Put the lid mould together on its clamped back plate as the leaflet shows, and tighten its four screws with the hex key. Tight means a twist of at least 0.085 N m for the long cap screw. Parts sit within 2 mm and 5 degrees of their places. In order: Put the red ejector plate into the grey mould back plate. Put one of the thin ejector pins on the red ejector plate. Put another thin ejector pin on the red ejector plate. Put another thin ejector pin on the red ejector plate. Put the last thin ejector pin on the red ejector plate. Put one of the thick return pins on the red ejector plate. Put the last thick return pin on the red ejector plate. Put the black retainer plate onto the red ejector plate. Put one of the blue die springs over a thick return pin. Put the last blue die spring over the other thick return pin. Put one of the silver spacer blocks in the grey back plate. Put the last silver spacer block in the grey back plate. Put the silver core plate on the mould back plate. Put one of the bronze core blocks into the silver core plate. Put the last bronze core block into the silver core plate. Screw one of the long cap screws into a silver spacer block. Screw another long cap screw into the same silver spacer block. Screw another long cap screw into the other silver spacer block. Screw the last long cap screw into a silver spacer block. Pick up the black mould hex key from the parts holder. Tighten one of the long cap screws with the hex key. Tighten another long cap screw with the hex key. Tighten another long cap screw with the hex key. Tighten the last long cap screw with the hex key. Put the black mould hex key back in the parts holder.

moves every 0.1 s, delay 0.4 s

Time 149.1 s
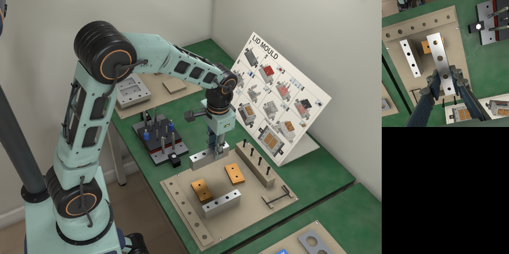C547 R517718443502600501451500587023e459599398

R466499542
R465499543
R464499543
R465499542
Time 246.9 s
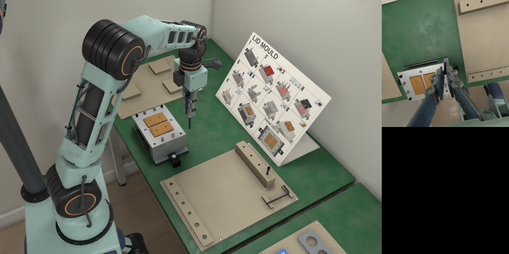C547 R498708474500600500559500419009e463601403

R500509500
R500504500
hold
R500500500500499499500
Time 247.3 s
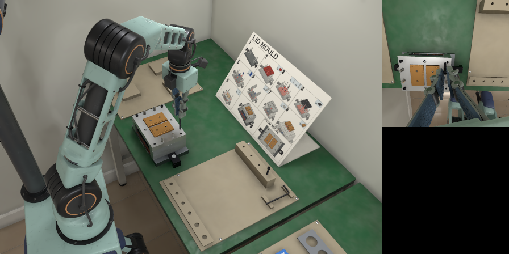C547 R491713476500600500573500431009e463602404

R500500500
R500500500500500500500
hold
hold
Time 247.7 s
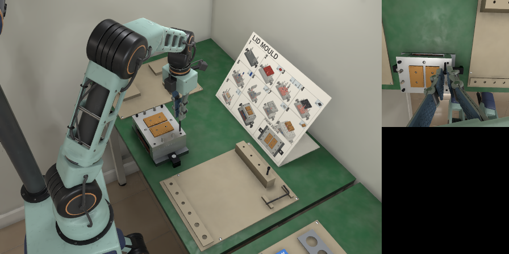C547 R491715476500600500573500431009e464602405

R500500499
R501500496
R501500494
R501500495
hold
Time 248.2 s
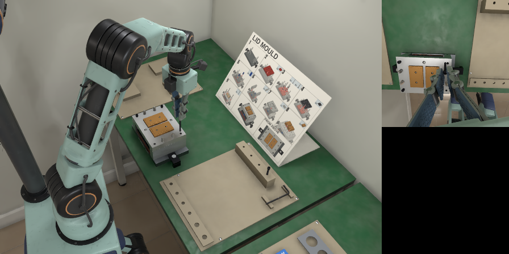C547 R491715476500600500573500432009e464602405

R501501499
R500503500
R500504500
R500505500
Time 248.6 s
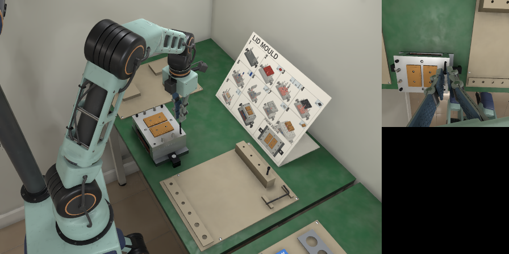C547 R492715474500600500573500432009e463601404

R500506500
R500506500
R500505500
R500505500
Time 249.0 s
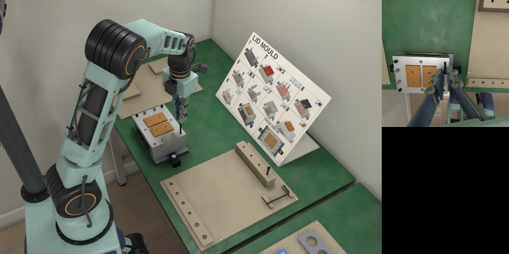C547 R492716474500600500573500432009e463602404

R500505500
R500505500
R500505500
R500505500
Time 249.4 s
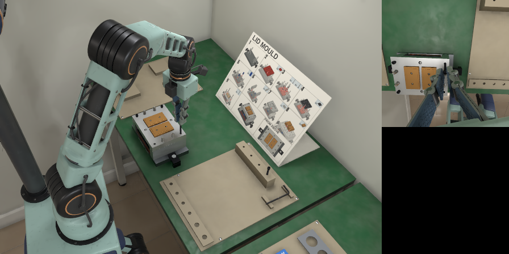C547 R492718474500600500573500432009e464602405

R500505500
R500505500
R500506500
R500506500
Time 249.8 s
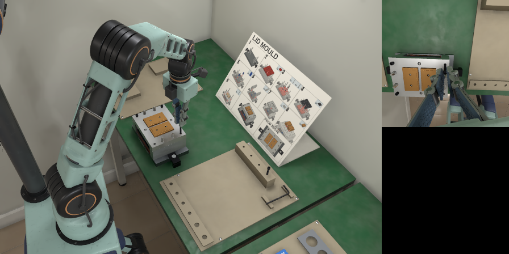C547 R492720474500600500573500432009e465603406

R500505500
R500505500
R500505500
R500505500
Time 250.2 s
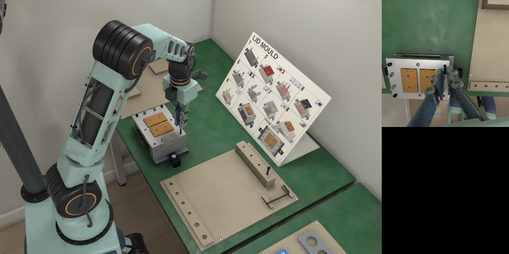C547 R492723474500600500573500432009e466604406

R499505500
R499506500
R500506500
R501505499
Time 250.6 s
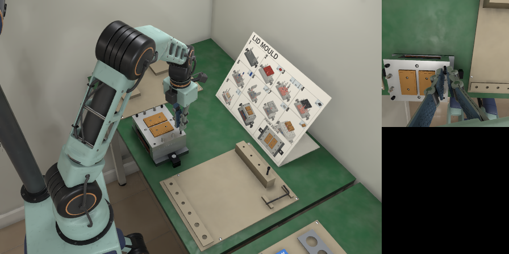C547 R492725474500600500573500432009e467604407

R500504500
R500505500
R500506500
R500505500
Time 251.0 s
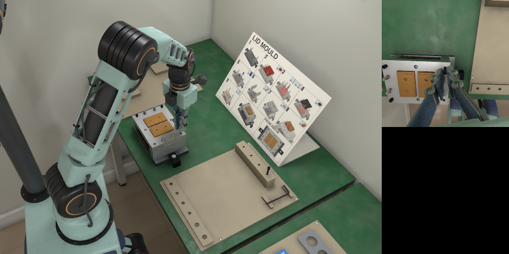C547 R492728474500600500573500432009e468605408

R500505500
R500505500
R500505500
R500504499
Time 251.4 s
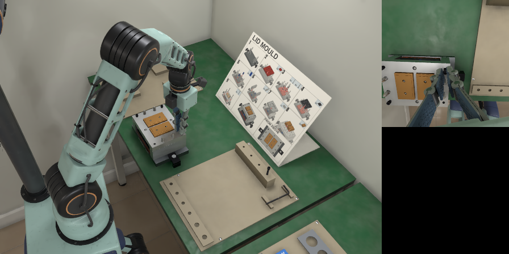C547 R492730474500600500573500432009e469606409

R500504500
R500500500
hold
hold
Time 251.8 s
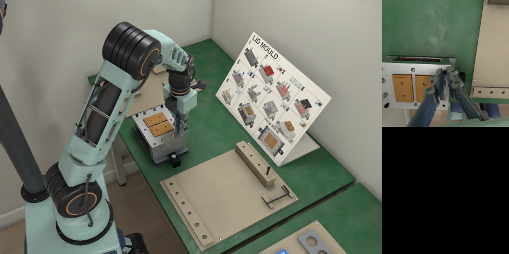C547 R492732474500600501573500432009e470607410

hold
hold
hold
R500500500500525500500
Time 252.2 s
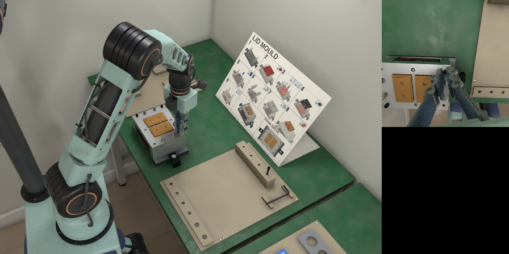C547 R492732474500600500573500432009e470607410

R500500500499550499500
R500500500499559499500
R500500500499559499500
R500500499499558499500
R500500499499559499500
R500500499499560499500
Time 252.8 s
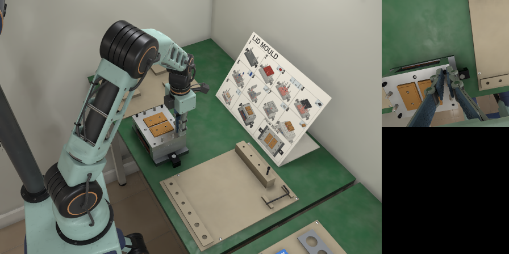C547 R492732475500600500544500410009e468606411

R500500499499560499500
R500500499499559499500
R500500498499558499500e487500510
R500500498499559500500
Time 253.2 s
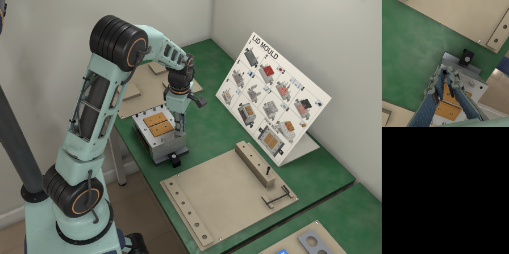C547 R492732475500600500457500410009e462605415

R500500498499560500500
R500500498499559499500
R500500498498559499500
R499500498499559500500
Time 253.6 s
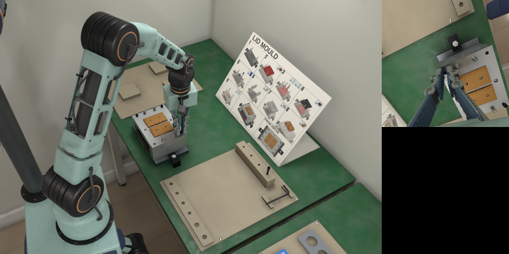C547 R492732475500600500403500477009e457605418

R499500497499559499500
R499500498499559499500e485502510
R499500498499559500500
R499500498499559500500
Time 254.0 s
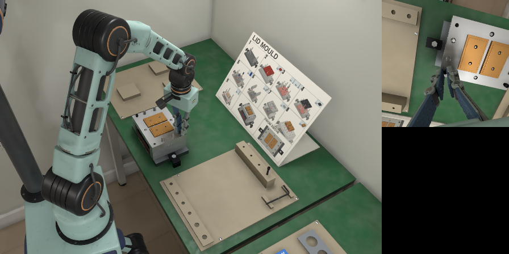C547 R492732475500600499422500562009e452606422

R499500498499559499500
R498500498499559499500
R498500498499559499500
R499500499499559500500
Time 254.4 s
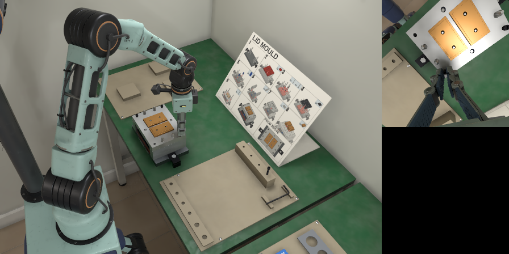C547 R492732475499600500500500600009e447606425

R499500499499559500500e482507513
R499500499499559499500
R499500499499559499500
R499500499499558499500
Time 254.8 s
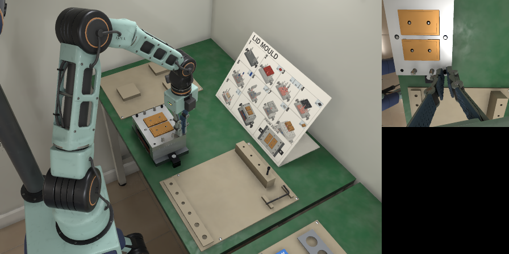C547 R492732474500600501578500563009e441607429

R499499500499555499500
R500499500499533499500
R500499499499511500500
hold
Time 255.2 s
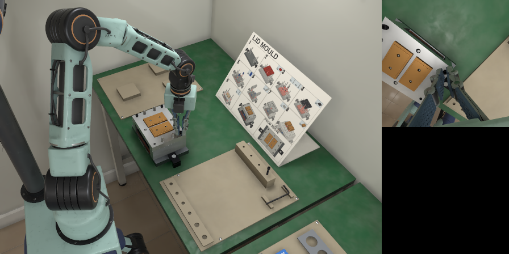C547 R492733474500600501598501478009e434610434

R500499499500500500500
R500500500
hold
hold
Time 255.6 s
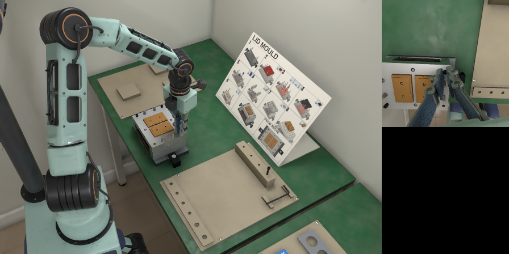C547 R491733474500600500573500432009e429613437

hold
R500500500500500500510
R500500500500500500507
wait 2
R500499500
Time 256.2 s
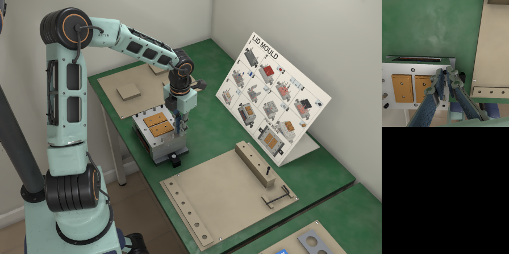C547 R491733474500600500573500432009e429613437

R500495500
R500490499
R503486498
R508483496500498500500
R519487491500490500500
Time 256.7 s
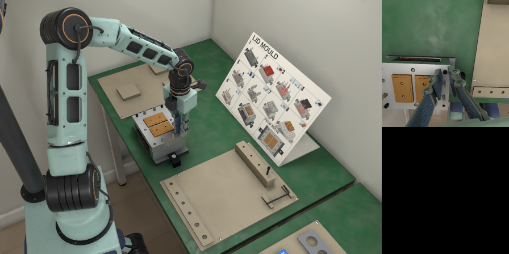C547 R491732474500600500573500432016e429613437

R530492486500479501500
R535497483500466501500
R537499482500457500500
R537499481500452500500
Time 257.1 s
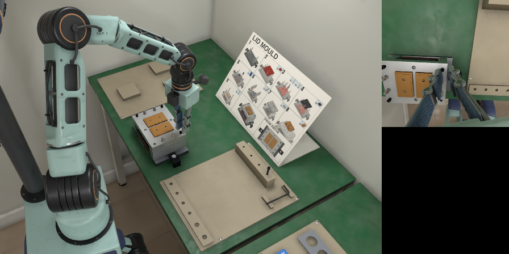C547 R494726473500600500575500434016e429611434

R537499482500451501500
R538500482500450500500
R537501482500450500500
R537500481500450500500
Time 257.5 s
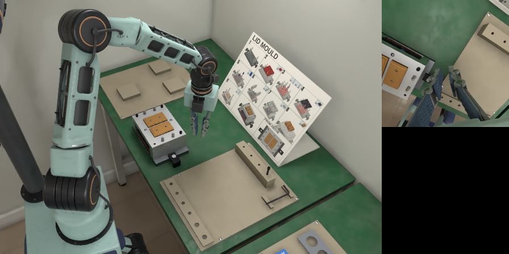C547 R510725465500600500598500483016e441609432

R537500481501451500500e528505490
R537500482501451500500
R537501482501451500500
R537500482501451500500
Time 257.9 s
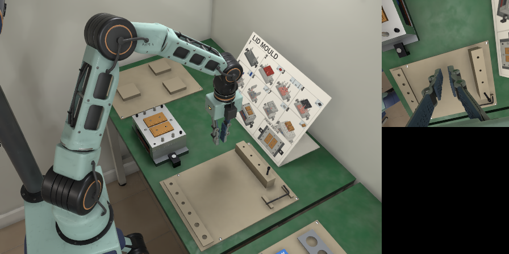C547 R526724458500600499583501555016e456610428

R537500482501451500500
R537502482500454500500
R537504482500458500500
R531507485501472499500
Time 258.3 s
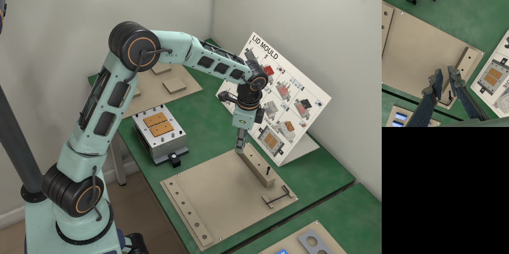C547 R543724450500600500524500597016e469613423

R523510488501485499500
R514510493
R507509497
R502505499
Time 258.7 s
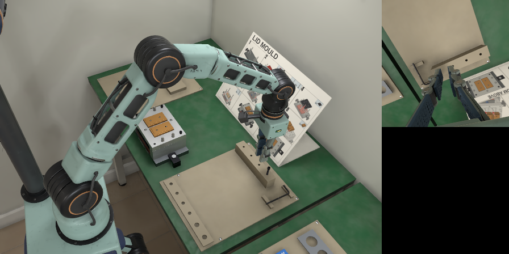C547 R559726442500600500460500592016e482618417

R500502500500500500500
hold
hold
R499505499500500499506
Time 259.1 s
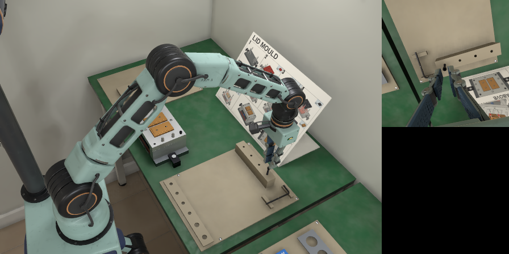C547 R564730439500600500453500588016e488622415

R499511499
R500512500
R501510500
hold
hold
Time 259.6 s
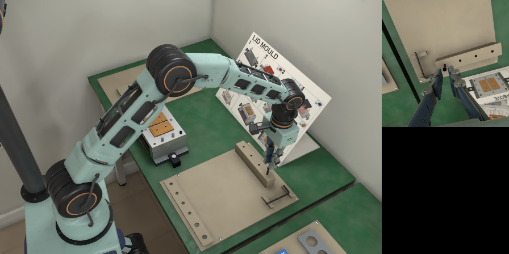C547 R564731439501600500453500588017e488622415

R500500500
hold
R500500500500500500478
hold
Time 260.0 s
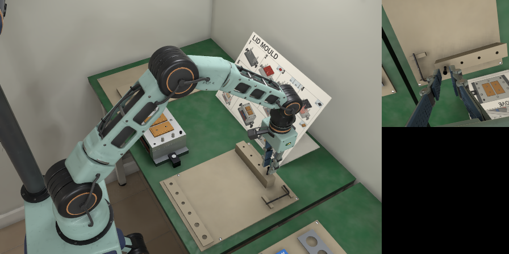C547 R564735439501600500453500588022e490624416

hold
hold
hold
hold
R500499500
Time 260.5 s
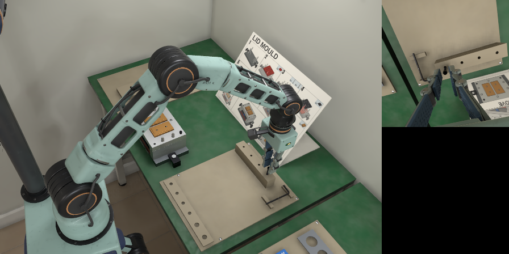C547 R564735439501600500453500588015e490624415

R500495500
R500489500
R500479500
R500470500
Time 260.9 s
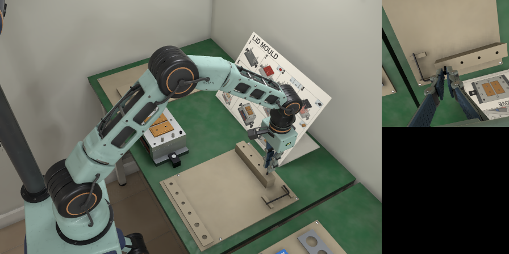C547 R564735439501600500453500588008e489624415

R500462500
R500459500500499501500
R498463501500497501500
R495472502500493500500
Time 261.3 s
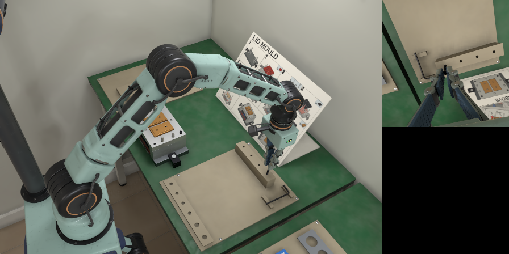C547 R564730439501600500453500588008e488622415

R484482505500485500500e484487498
R471488508500476501500
R461493510500464501500
R457497511500454501500
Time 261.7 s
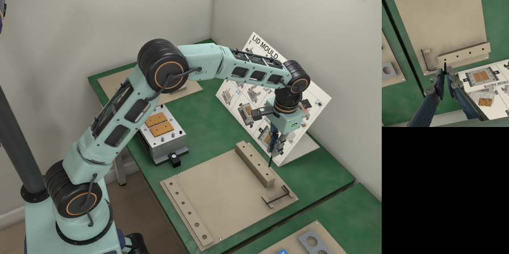C547 R564713439501600501451500587008e484617412

R455499512500450501500
R455500512500449501500
R455500512500449501500
R455500512500449501500
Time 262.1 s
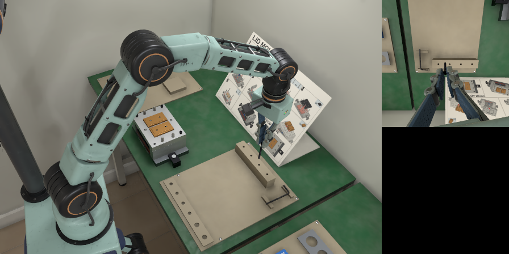C547 R553707442501600501423500564008e475609409

R455499512500449501500
R456499512500449501500
R456500512500450501500
R456500512500450501500
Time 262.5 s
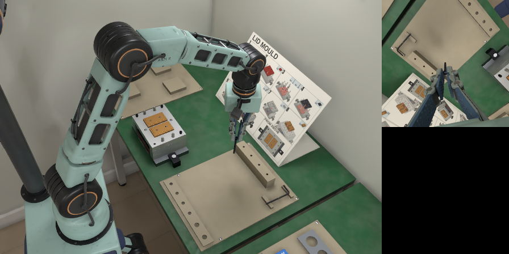C547 R533707447500600501400500493008e465602403

R455500512500449501500
R455500511500449501500
R456500511500450501500
R457499512501450501500
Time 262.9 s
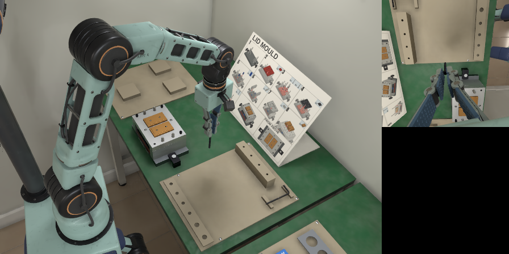C547 R513707452500600500433500426008e456598398

R456500512501451501500
R456501512501455501500
R462503510501468500500
R469506508500480501500
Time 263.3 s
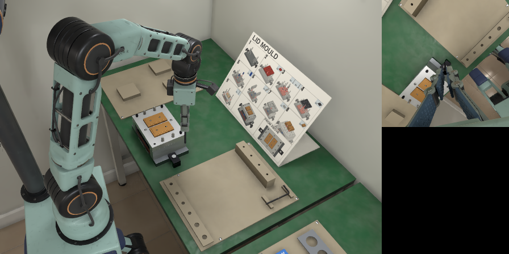C547 R493707457501600499505499400008e449595395

R480511505500490501500
R491516503
R498514501
R500510500500500500500
